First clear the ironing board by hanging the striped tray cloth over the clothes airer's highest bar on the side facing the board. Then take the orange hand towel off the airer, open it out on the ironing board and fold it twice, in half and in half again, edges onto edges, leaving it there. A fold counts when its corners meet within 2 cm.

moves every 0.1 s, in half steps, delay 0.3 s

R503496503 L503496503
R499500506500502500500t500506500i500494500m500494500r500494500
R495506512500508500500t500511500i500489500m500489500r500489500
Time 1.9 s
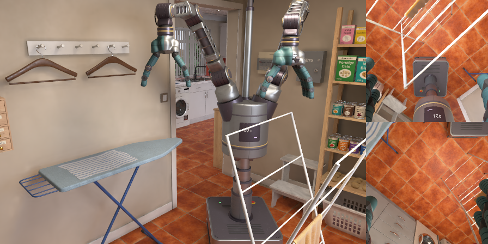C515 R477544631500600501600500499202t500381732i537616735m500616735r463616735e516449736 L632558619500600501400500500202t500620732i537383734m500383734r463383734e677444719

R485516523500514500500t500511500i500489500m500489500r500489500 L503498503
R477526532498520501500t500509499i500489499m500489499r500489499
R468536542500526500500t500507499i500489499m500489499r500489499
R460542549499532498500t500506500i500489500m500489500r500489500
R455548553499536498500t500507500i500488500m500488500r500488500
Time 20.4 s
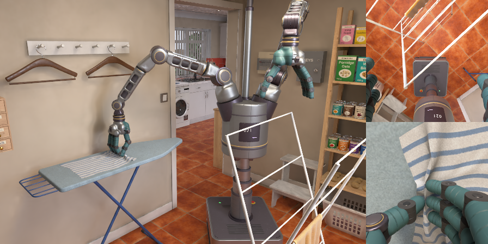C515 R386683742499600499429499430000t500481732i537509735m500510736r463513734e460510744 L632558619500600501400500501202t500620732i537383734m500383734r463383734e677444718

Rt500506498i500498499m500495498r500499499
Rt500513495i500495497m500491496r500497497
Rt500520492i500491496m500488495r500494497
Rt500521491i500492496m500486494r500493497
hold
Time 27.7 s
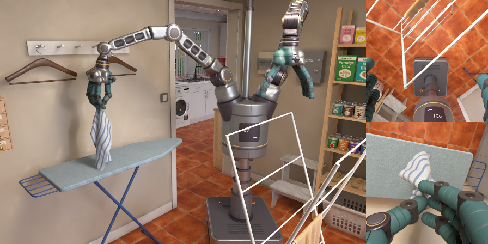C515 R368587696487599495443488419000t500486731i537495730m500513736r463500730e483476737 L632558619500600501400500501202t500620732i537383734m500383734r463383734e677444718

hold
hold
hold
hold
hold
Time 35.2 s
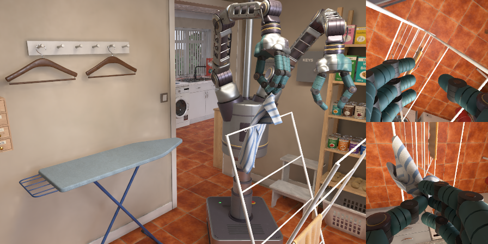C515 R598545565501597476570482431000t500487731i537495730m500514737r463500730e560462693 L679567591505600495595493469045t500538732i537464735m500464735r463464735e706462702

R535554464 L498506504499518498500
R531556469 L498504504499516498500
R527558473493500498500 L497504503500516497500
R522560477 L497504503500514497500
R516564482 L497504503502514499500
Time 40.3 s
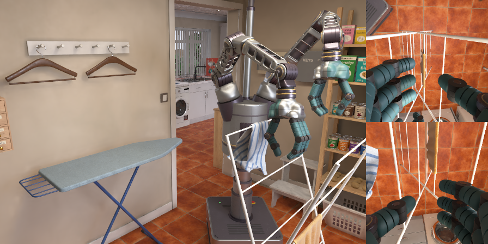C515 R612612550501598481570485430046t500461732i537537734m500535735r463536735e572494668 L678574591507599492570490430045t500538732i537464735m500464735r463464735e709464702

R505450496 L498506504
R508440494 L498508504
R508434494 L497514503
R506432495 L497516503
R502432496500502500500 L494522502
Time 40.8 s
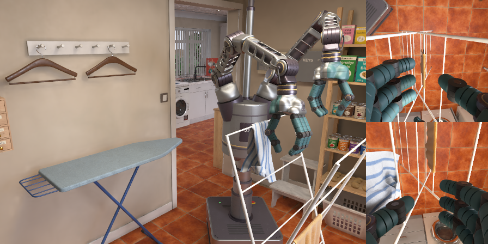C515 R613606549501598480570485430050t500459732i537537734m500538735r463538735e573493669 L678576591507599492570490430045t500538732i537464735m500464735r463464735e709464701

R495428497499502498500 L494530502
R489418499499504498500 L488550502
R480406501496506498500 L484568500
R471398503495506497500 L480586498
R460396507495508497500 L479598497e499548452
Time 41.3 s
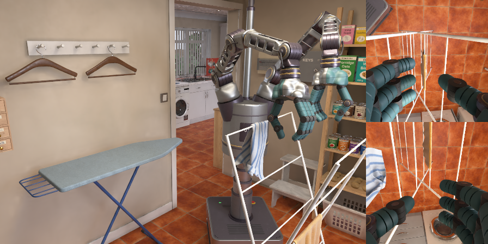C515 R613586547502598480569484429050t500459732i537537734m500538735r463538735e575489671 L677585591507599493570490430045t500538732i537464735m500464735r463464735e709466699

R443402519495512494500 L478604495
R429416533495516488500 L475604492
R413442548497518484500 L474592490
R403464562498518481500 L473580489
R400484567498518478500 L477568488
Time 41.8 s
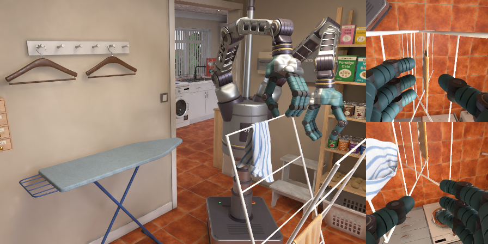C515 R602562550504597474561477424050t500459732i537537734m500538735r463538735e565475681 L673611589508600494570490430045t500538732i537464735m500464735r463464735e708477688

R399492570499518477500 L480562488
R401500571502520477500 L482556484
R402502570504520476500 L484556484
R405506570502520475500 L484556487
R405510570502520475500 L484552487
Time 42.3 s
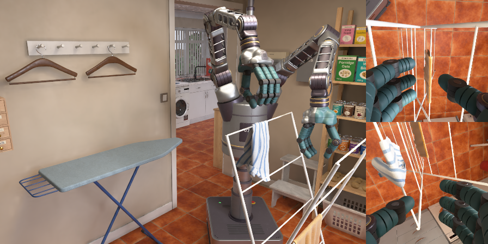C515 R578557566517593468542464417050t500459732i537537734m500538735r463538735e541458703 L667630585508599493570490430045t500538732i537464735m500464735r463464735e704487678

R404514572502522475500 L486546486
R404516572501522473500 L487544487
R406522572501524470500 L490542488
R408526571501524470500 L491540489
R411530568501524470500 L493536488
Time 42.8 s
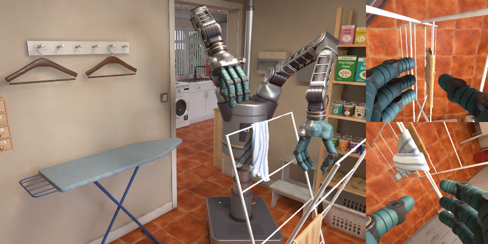C515 R554561584531587462515456411050t500459732i537537734m500538735r463538735e523451725 L663645581508599493570490430045t500538732i537464735m500464735r463464735e700497671

R415532567501524470500 L493532488
R418534567501526470500 L494530489
R418534567500526472500 L495530488
R418534567499524470500 L494530489
R421532568499524470500 L494530489
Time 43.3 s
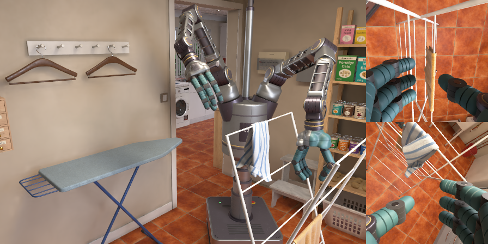C515 R533568599542578453486455412050t500459732i537537734m500538735r463538735e514450738 L661654578508599493570490430045t500538732i537464735m500464735r463464735e697504667

R421534568499524470500 L495530491
R423534566500524472500 L497530490
R424538565500524472500 L498530488
R427538565500524472500 L498530488
R428540564499526470500 L500532490
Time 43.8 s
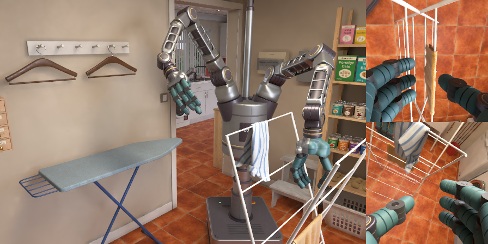C515 R510577617549563439451462422050t500459732i537537734m500538735r463538735e506451749 L659664574508599493570490430045t500538732i537464735m500464735r463464735e694513663

R430540563499526470500 L501532489e495542488
R433544563499524470500 L503532487
R436544561499524470500 L505532488
R436546558499526470500 L507532489
R442546556498524473500 L508532488
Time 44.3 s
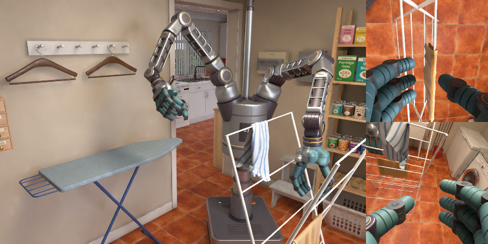C515 R492586631548550428428475435050t500459732i537537734m500538735r463538735e498457751 L658672571508599493570490430045t500538732i537464735m500464735r463464735e692520660

R450540549498520476500 L507528489
R459532542499518480500 L508522491
R470522530499514486500 L506516495
R482512522500510490500 L505510496
R492504512
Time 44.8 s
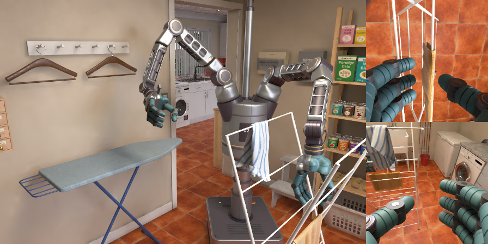C515 R475599645541536416411496454050t500459732i537537734m500538735r463538735e483470753 L659682567507599493570490430045t500538732i537464735m500464735r463464735e690531657

hold
hold
hold
hold
R503496503
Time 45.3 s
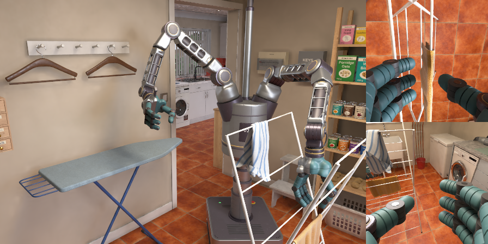C515 R472601648539534415409500458050t500459732i537537734m500538735r463538735e480472754 L659683566507599492570489430045t500538732i537464735m500464735r463464735e690532657

R505496503 L504496502
R507494502 L507496502
hold
hold
hold
L503506500
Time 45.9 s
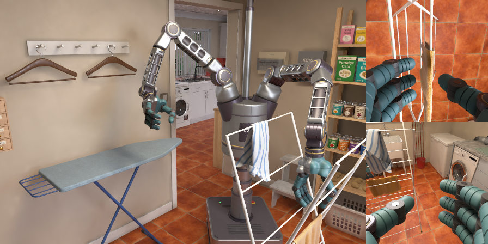C515 R472601648539534415409500458050t500459732i537537734m500538735r463538735e481472754 L660683566508599492570489430045t500538732i537464735m500464735r463464735e690532657

L505520496
L508536494
L511544491
L511544491
L508540494
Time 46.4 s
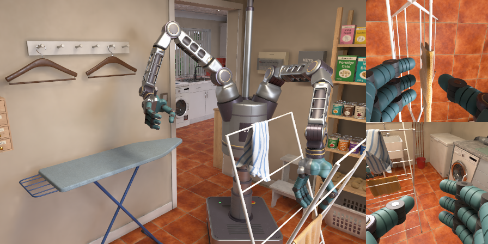C515 R472601648539534415409500458050t500459732i537537734m500538735r463538735e481472754 L660685566507599493570490430045t500538732i537464735m500464735r463464735e690534657

L505532496
L504528499
L504526499
L504524499
L504524502
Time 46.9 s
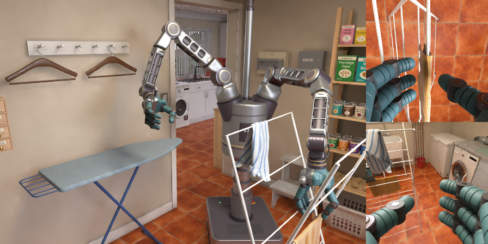C515 R472601648539534415409500458050t500459732i537537734m500538735r463538735e481472754 L662697563507600493570490430045t500538732i537464735m500464735r463464735e688545655

L504520502
hold
L501500502
R503496503 L501496502
hold
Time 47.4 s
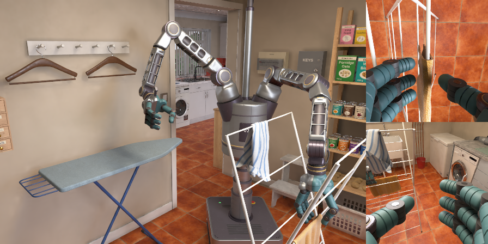C515 R472601648539534415409500458050t500459732i537537734m500538735r463538735e481472754 L663704563507599493570490430045t500538732i537464735m500464735r463464735e686552655

Lt500498500i500503500m500503500r500503500
Lt500496500i500505500m500505500r500505500
Lt500496500i500505500m500505500r500505500
Lt500496500i500505500m500505500r500505500
Lt500496500i500505500m500505500r500505500
Lt500496500i500505500m500505500r500505500
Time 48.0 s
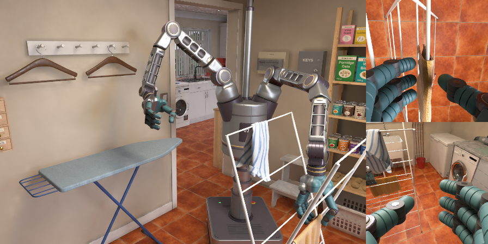C515 R472601648539534415409500458050t500459732i537537734m500538735r463538735e481472754 L663705563507599492570489430039t500536732i537468735m500468735r463468735e686552655

Lt500496500i500505500m500505500r500505500
Lt500496500i500505500m500505500r500505500
Lt500496500i500505500m500505500r500505500
Lt500496500i500505500m500505500r500505500
Lt500496500i500505500m500505500r500505500
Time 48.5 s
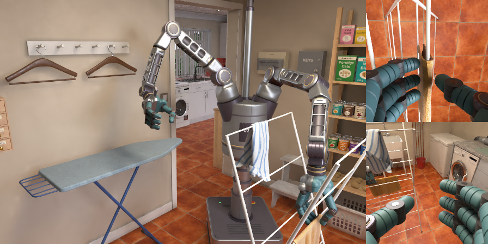C515 R472601648539534415409500458050t500459732i537537734m500538735r463538735e481472754 L663705563507599492570489430026t500530731i537475735m500475735r463475735e686552655

Lt500496500i500505500m500505500r500505500
Lt500496501i500505500m500505500r500505500
Lt500496501i500505500m500505500r500505500
Lt500496500i500505500m500505500r500506500
Lt500494500i500506500m500506500r500506500
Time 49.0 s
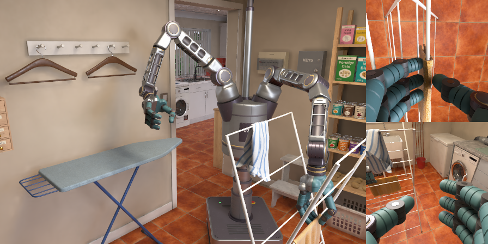C515 R472601648539534415409500458050t500459732i537537734m500538735r463538735e481472754 L663705563507599492570489430014t500525731i537482735m500482735r463482735e686552655

Lt500497499i500507499m500507499r500507499
Lt500499499i500508499m500508499r500503499
Lt500495498i500504498m500504498r500505498
Lt500492498i500504498m500504498r500505498
Lr500505498
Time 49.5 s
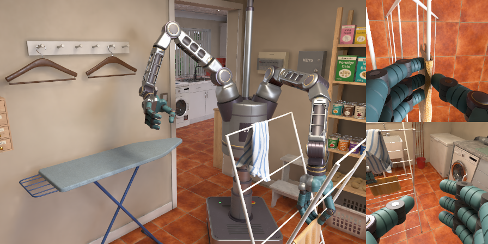C515 R472601648539534415409500458050t500459732i537537734m500538735r463538735e481472754 L662704563507599492570489430008t500523733i537486736m500486736r463486736e686551655

Lt500493498
Li500505498
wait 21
L504486502
L504476502
L503466500
L504458499
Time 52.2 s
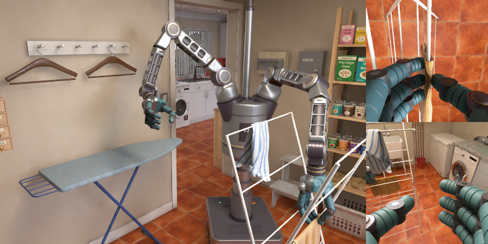C515 R472601648539534415409500458050t500459732i537537734m500538735r463538735e481472754 L662704563507599492570489430007t500522733i537486736m500486736r463486736e687551655

L503456497
L504460499
L503470500
L501474502m500505498
L500482503
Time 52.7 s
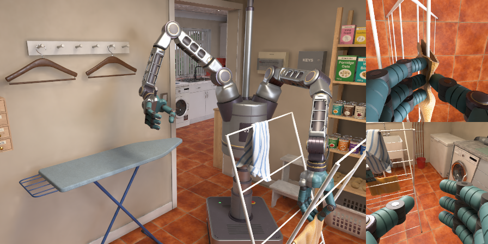C515 R472600648539534415409500458050t500459732i537537734m500538735r463538735e481472754 L662697563507599492570489430004t500519732i537490735m500487736r463490735e688544656

R503496503
hold
hold
hold
hold
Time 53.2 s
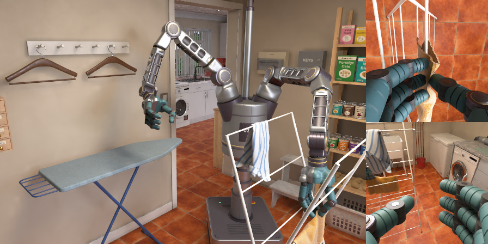C515 R472601648539534415409500458050t500459732i537537734m500538735r463538735e481472754 L662693563507599492570489430004t500519732i537491734m500487735r463491734e688542656

hold
hold
hold
hold
hold
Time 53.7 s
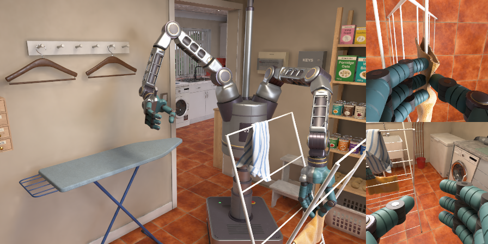C515 R472601648539534415409500458050t500459732i537537734m500538735r463538735e481472754 L662693563507599492570489430004t500519732i537491734m500487735r463491734e688542656

hold
hold
hold
hold
hold
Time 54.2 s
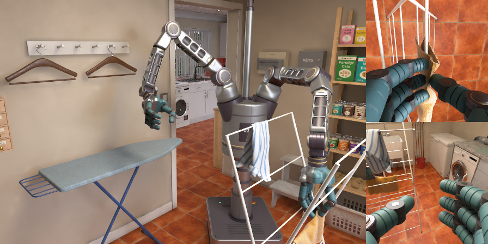C515 R472601648539534415409500458050t500459732i537537734m500538735r463538735e481472754 L662693563507599492570489430004t500519732i537491734m500487735r463491734e688542656

hold
hold
L493496511
L484496521t500492497i500503499m500507498r500503499
L474496529t500485494i500506497m500510496r500506497e494492499
L471496534t500481491i500508496m500513494r500509496
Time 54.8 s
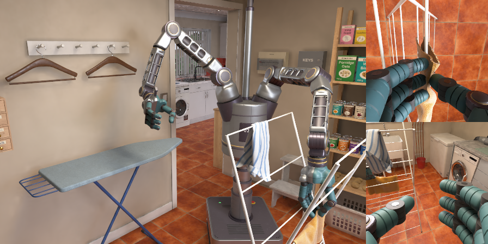C515 R472601648539534415409500458050t500459732i537537734m500538735r463538735e481472754 L662693563507599492570489430004t500519732i537491734m500487735r463491734e688542656

L468498537t500481491
L470498535m500514495r500504499
L474496529
L479496525i500501500
L488496517
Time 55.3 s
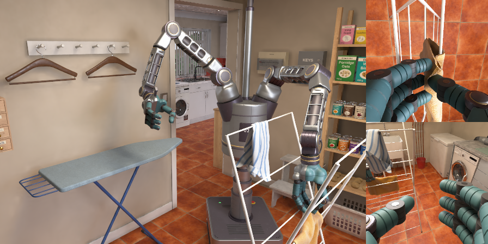C515 R472601648539534415409500458050t500459732i537537734m500538735r463538735e481472754 L656694570508599492570489430002t500516731i537498731m500486735r463499731e687537656

L498498507503500500500t500484493
L501496502
Li500501500
hold
Lm500516494
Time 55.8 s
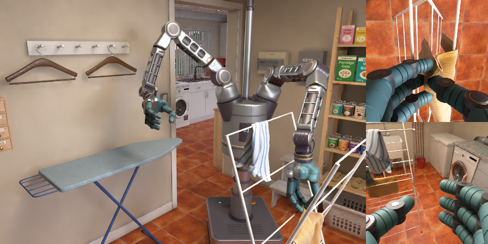C515 R472601648539534415409500458050t500459732i537537734m500538735r463538735e481472754 L651694574508599493570489430002t500515731i537499730m500485736r463500731e685534656

hold
Lt500485493i500499500m500515494r500499500
Lt500497496i500489502m500504496r500489502
L503494503t500514500i500475504m500489499r500476504
Lt500523502i500468504m500484499r500469504
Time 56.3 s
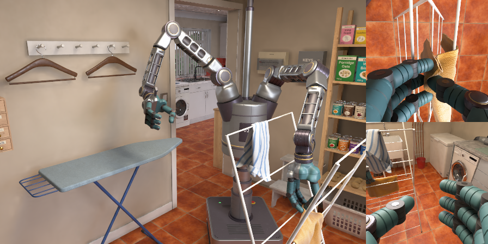C515 R472601648539534415409500458050t500459732i537537734m500538735r463538735e481472754 L651693574508599493570490430002t500515731i537500730m500485736r463500731e685534656

Lt500524503i500476502m500480500r500476502
L501494502t500514501m500488500r500486500
L501492502t500505500i500495500
L503490500r500498500
L503486500
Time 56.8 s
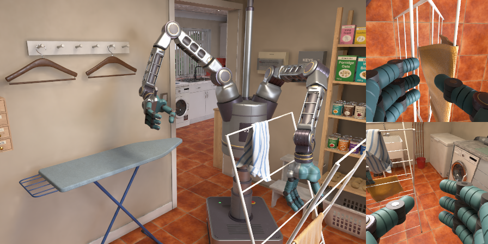C515 R472601648539534415409500458050t500459732i537537734m500538735r463538735e481472754 L651693574508599493570490430035t500533732i537469735m500470734r463470735e685534656

L504478499
L506470498
L510468497
L513474494
L524482488
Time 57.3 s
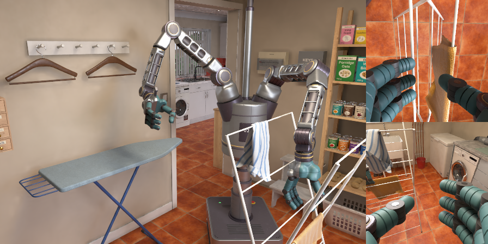C515 R472601648539534415409500458050t500459732i537537734m500538735r463538735e481472754 L651690574508599493570489430046t500538732i537464735m500464734r463464735e686531657

L532488482
L538494479
L534496482498500501500
L531496485
L522496489
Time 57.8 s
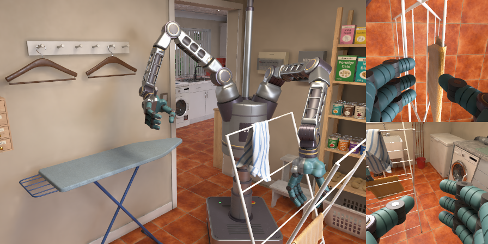C515 R472601648539534415409500458050t500459732i537537734m500538735r463538735e481472754 L656685570508599493570490430046t500538732i537464735m500464734r463464735e689531657

L512496495
hold
hold
hold
hold
